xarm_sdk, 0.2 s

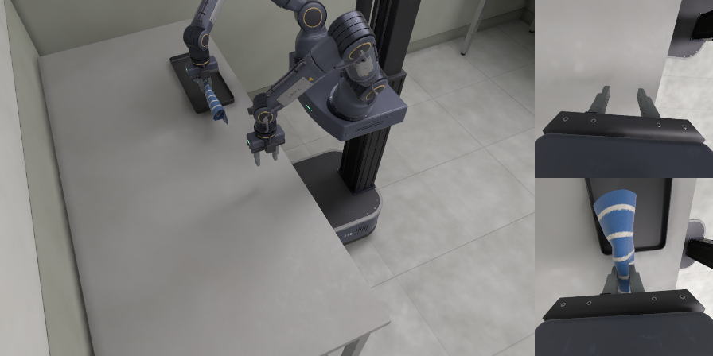R 501 -177 122, -2 0 -100, -100 -2 2, 17. L 427 250 132, 0 0 -100, -100 -1 0, 50. Base. Camera 753 1097 1195, -22 -57 -79, -92 38 -2
right.set_servo_cartesian([500.8, -177.2, 121.7, 178.7, 0.2, -89.1])
right.set_gripper_position(131)
left.set_servo_cartesian([427.1, 250.0, 131.9, 180.0, -0.1, -89.6])
left.set_gripper_position(383)
base.move(0.0, 0.0, 0.0)

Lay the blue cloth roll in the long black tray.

right.set_servo_cartesian([509.0, -233.1, 123.4, 178.2, 0.3, -88.6])
right.set_gripper_position(102)
left.set_servo_cartesian([427.0, 249.9, 132.0, 180.0, -0.1, -89.6])
base.move(-0.1, -0.1, 0.0)
